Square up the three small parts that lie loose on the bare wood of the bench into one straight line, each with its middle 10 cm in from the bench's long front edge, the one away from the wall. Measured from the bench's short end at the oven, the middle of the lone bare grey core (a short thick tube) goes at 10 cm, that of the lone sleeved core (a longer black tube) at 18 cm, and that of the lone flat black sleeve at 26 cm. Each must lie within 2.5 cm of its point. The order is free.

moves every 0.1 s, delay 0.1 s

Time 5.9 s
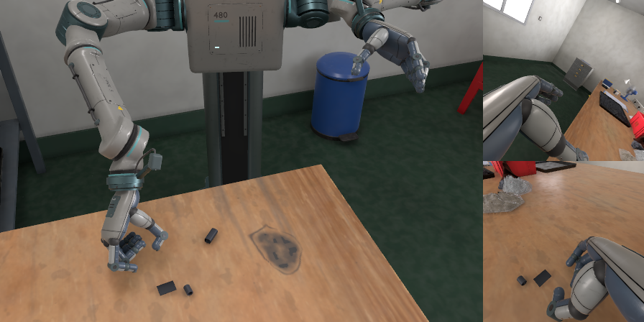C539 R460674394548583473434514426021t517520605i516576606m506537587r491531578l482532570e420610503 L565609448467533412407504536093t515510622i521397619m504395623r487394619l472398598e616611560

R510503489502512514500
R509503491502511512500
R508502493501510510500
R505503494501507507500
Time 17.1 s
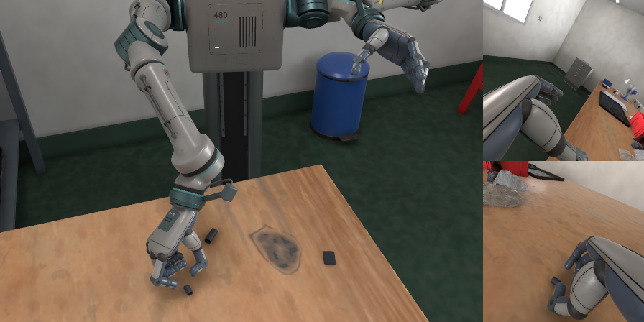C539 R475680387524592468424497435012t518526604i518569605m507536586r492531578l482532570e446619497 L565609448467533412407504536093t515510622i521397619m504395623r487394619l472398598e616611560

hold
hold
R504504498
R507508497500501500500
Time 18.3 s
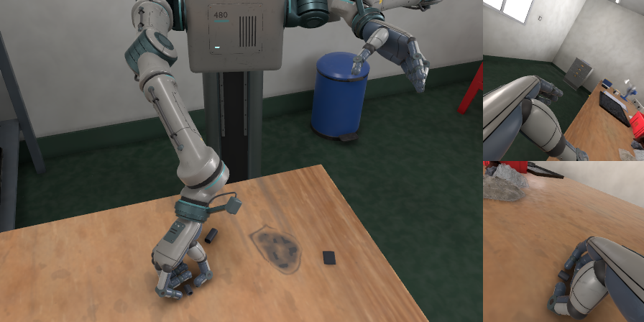C539 R477685386524592468424497435011t518527604i518569605m507536586r492531578l482532570e450625497 L565609448467533412407504536093t515510622i521397619m504395623r487394619l472398598e616611560

Rt499504501i500495500
Rt499505500
R500503500i501495499
Rt500503500i501495499
Ri501495499
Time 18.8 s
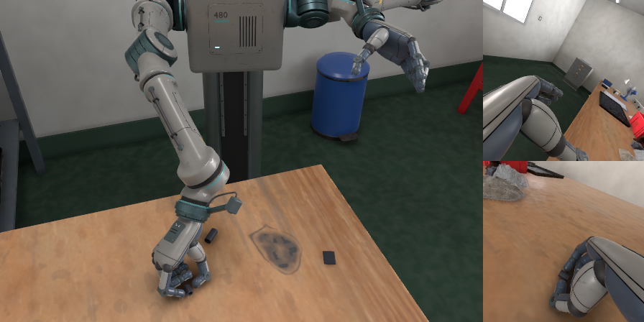C539 R477685386524592468424497435004t518531603i518564605m507536586r492531578l482532570e450625497 L565609448467533412407504536093t515510622i521397619m504395623r487394619l472398598e616611560

Rt500502500i501495499
Rt499502500i500495499
Rt499503501i500495499
Rt499504501i500495499
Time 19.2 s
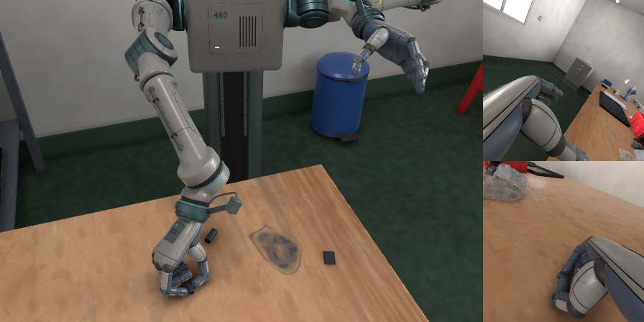C539 R477685386524592468424497435000t518533603i519558604m507536586r492531578l482532570e450625497 L565609448467533412407504536093t515510622i521397619m504395623r487394619l472398598e616611560

Rt499500500i500499499
Rt500502498i501498498m500499498r500499497l501500499
Rm500498496r500499496l501499496
Rt500503499i501497498l502499496
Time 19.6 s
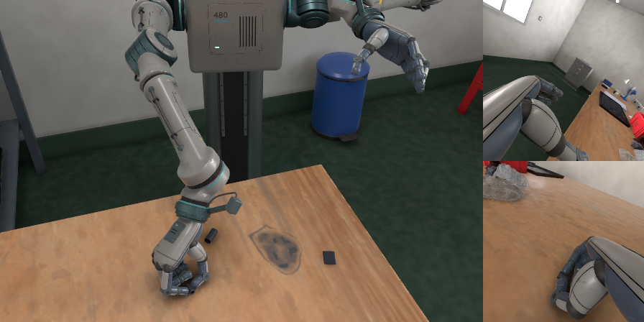C539 R477685386524592468424497435000t518534603i520557603m507535585r492531576l482532569e450625497 L565609448467533412407504536093t515510622i521397619m504395623r487394619l472398598e616611560

R500497500m500498496r500499496l501499496
R500492499m500498496r500499496l501500496
R500487499i500497499m500499496r500499496l501500497
R500484500r500499496
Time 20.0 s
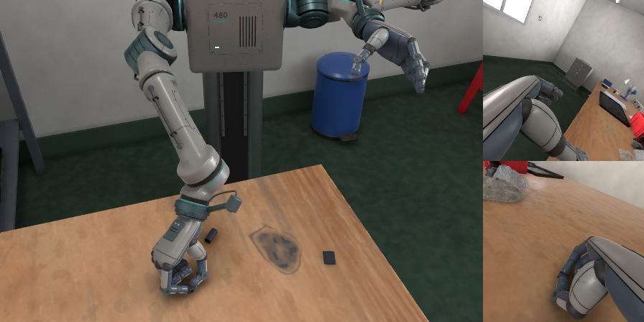C539 R477682386524592468424497435000t518535603i520557603m507533580r492530572l483531563e450623497 L565609448467533412407504536093t515510622i521397619m504395623r487394619l472398598e616611560

R500488500r500500497
Rm500501499l500500501
hold
hold
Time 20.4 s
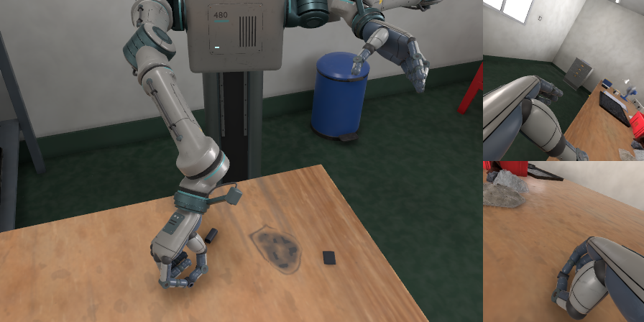C539 R477679386524592468424497435000t518535603i519557604m507534578r492529570l483531563e450621497 L565609448467533412407504536093t515510622i521397619m504395623r487394619l472398598e616611560

R503496504500497501500
R507493509500493501500
R513491514501489500500
R519493520501486500500
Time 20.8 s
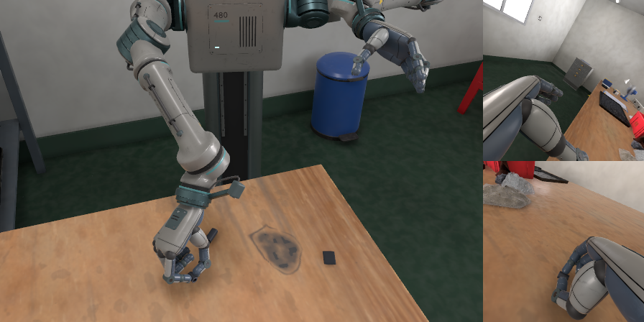C539 R480677390526592471430497428000t518535603i519557604m507534578r492529570l483531563e445616498 L565609448467533412407504536093t515510622i521397619m504395623r487394619l472398598e616611561

R525493526501483500500
R528494530501481500500
R529496531501481500500
R530497532501481501500
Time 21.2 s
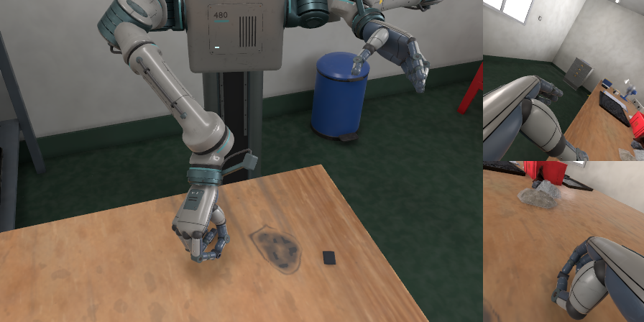C539 R492674402532592479451497413000t518535603i519557604m507534578r492529570l483531563e436606500 L565609448467533412407504536093t515510622i521397619m504395623r487394619l472398598e616611561

R532498532501481501500
R532499532501481500500
R532500533502481500500m500500499r500500498l501500500
R531501533501481501500m500499498
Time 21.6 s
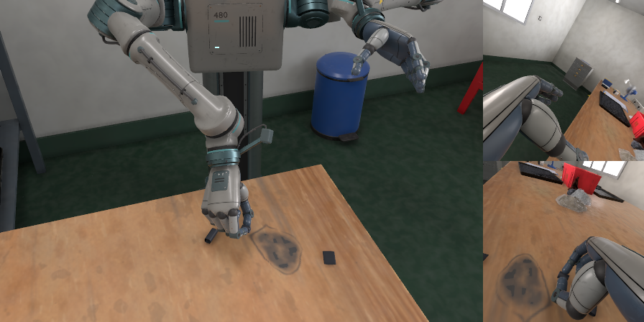C539 R506674417535593489478497403000t518535603i519557604m507534578r492529570l483531563e432602502 L565609448467533412407504536093t515510622i521397619m504395623r487394619l472398598e616611561

R533503534501480501500
R533504533501480500500m500500499
R532507532501481500500m500500501
R531509532501482500500r500500499
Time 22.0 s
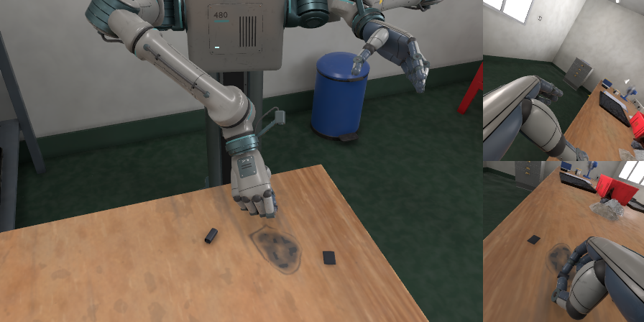C539 R520675432536593500507498400000t518535603i519557604m507533576r492529570l483531562e432602503 L565609448467533412407504536093t515510622i521397619m504395623r487394619l472398598e616611560

R527512529501483501500l500500501
R523514524501486500500
R517515517501490500500
R510515510501495500500
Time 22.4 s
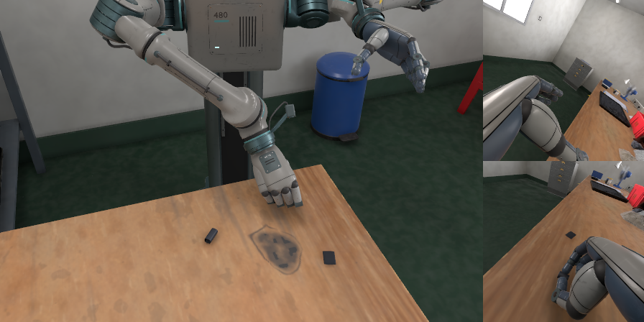C539 R530681443534594509528499404000t518535603i519557604m507533577r492529570l482531562e435605501 L565609448467533412407504536093t515510622i521397619m504395623r487394619l472398598e616611560

R504512505500498500500
R501508502
R500504501
hold
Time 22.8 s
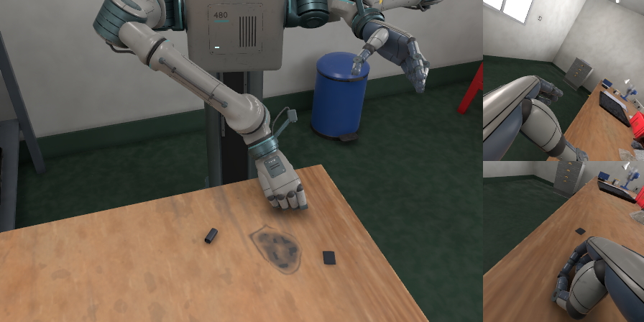C539 R531684444534594509529499404000t518536603i519557604m507533577r492529570l482531562e435606501 L565609448467533412407504536093t515510622i521397619m504395623r487394619l472398598e616611560

hold
R500502500i500498499r499500500
R500503500t500501500i500499500r499500500
R500502500t500499500i500501500r501500500
Rt500496500i500503501r501500500
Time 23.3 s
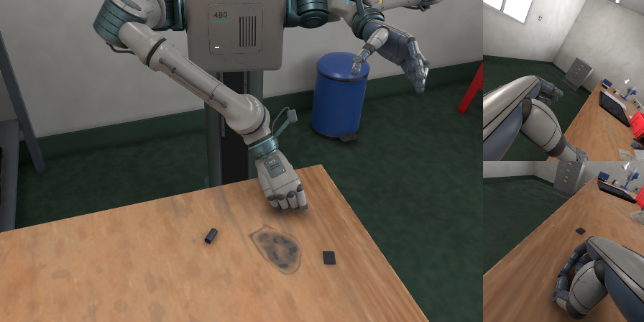C539 R531684444534594509530499404000t518536603i519558604m507533577r492529570l482531563e435607500 L565609448467533412407504536093t515510622i521397619m504395623r487394619l472398598e616611560

Rt499494500i499505501
Rt499490499i498513501m500501503r499501503l500500502
Rt498489501i498514501m499502507l500501504
R500501500t498489502i498513501m499502507r499502504l500501504
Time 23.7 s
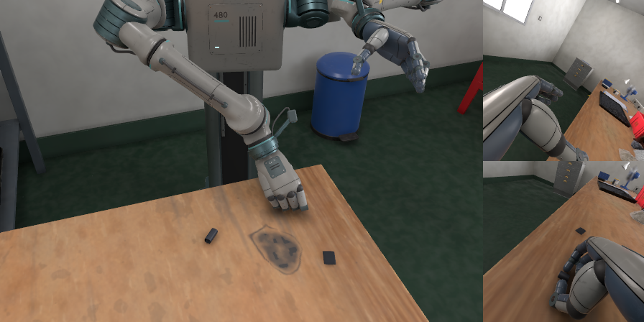C539 R531685444534594509529499404009t517527602i518567604m507534580r492530572l482531564e436607500 L565609448467533412407504536093t515510622i521397619m504395623r487394619l472398598e616611560

R500500500t499488502i498513501r499501503l500502504
R500495500t498486502i498512500m500501503r500501503l500501502
R499489500i499504500m500501502r500500502l500501502
R492482496500504500500t499495500i500498500m500501502r500500502l500500502
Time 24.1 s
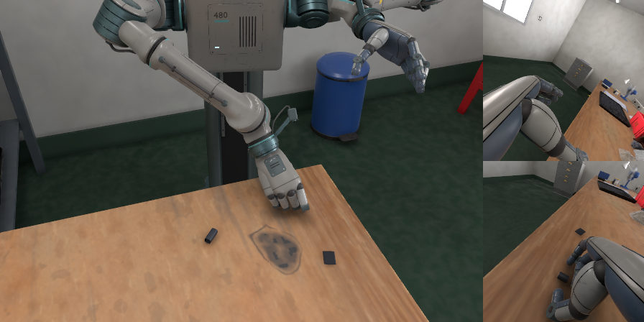C539 R531682444533594509529499404029t515515607i516581605m506536586r492532576l482532568e435605501 L565609448467533412407504536093t515510622i521397619m504395623r487394619l472398598e616611560

R484479492500509500500t501504498l500500503
R473481486500514499500t501506498l500500502
R465486483500517499500
R460491480500518500500i500499500
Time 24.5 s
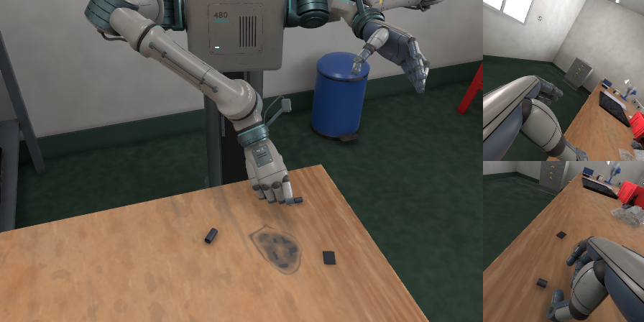C539 R520674438536593503511499401023t516519606i516577605m506536587r491531578l482532570e430600504 L565609448467533412407504536093t515510622i521397619m504395623r487394619l472398598e616611561

R458495480500518501500
R457498479500519500500
R457500478500519500500
R456504478501519500500
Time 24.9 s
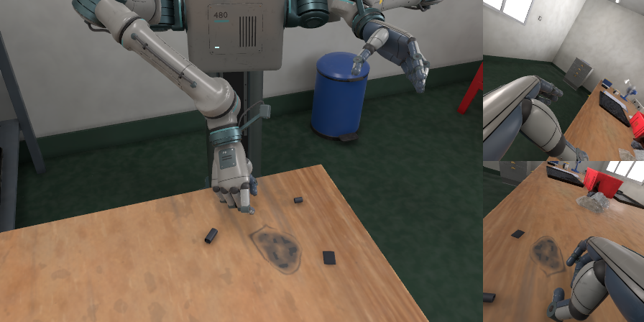C539 R502673429535593493483499402022t516520606i516577605m506536587r491531578l482532570e424597507 L565609448467533412407504536093t515510622i521397619m504395623r487394619l472398598e616611561

R458506479500518500500l500500501
R464509482500516500500
R472511486500513501500
R481512491500508501500
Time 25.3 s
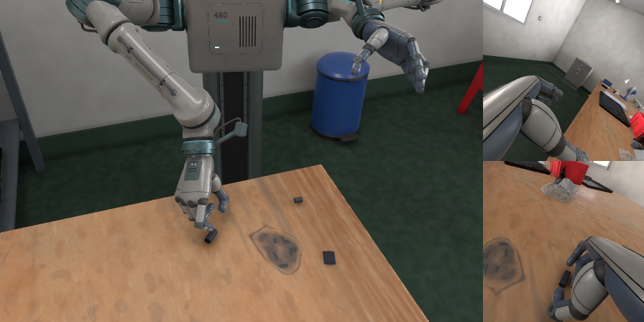C539 R486677421533593485460499409022t516520606i516577605m506536587r491531578l481532570e422598507 L565609448467533412407504536093t515510622i521397619m504395623r487394619l472398598e616611561

R490512495500504500500
R495507497
hold
R500500500
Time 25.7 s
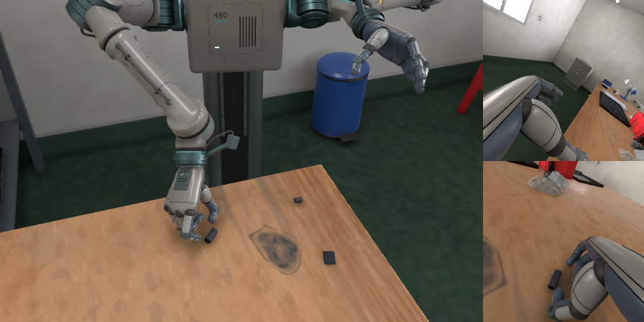C539 R483680419532593484456499410022t516520606i516577605m506536587r491531578l481532570e422600506 L565609448467533412407504536093t515510622i521397619m504395623r487394619l472398598e616611560

hold
R501501500
R504504499
R508507499501499500500
R507509499
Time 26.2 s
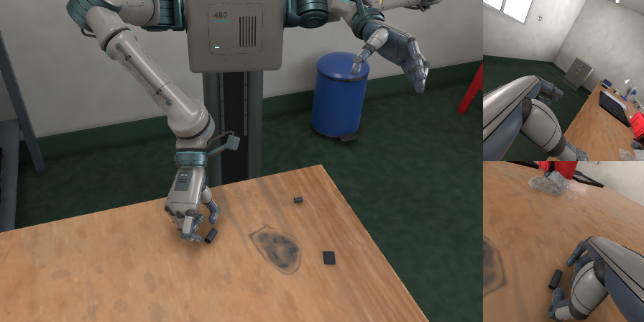C539 R484681419532593484456500410022t516520606i516577605m506536587r491531578l481532570e423601505 L565609448467533412407504536093t515510622i521397619m504395623r487394619l472398598e616611560

R504509499
R501507499
R500506500
R500505500
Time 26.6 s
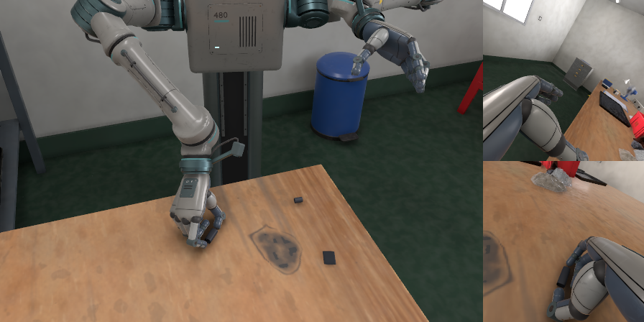C539 R486684418532593485457500410022t516520605i516577605m506536587r491531578l481532570e424602504 L565609448467533412407504536093t515510622i521397619m504395623r487394619l472398598e616611560

hold
hold
R500504499501500500500t501504499i501495500
R500504499502499500500
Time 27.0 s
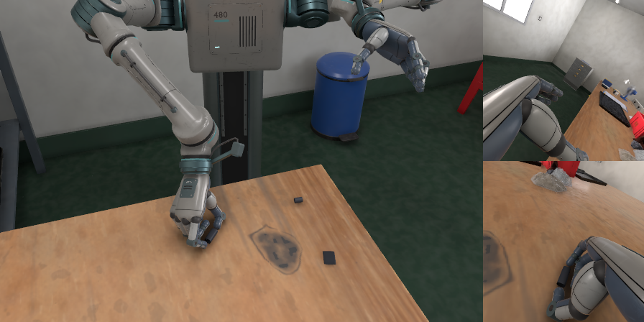C539 R486684418533593486457501410021t516520605i517576605m506536587r491531578l481532570e424603504 L565609448467533412407504536093t515510622i521397619m504395623r487394619l472398598e616611560

Rt501504499
Rt500504499i500496500
Ri500496501
Rt500503500i500496501
